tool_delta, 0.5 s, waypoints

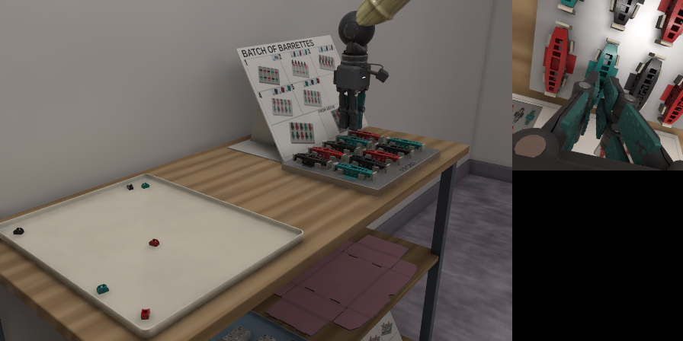R 240 334 1227, 0 100 1, -65 0 -76, 9. Base. Camera 411, 0 35 93, 100 1 0

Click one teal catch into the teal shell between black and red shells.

R498503500500500500491 B500500500
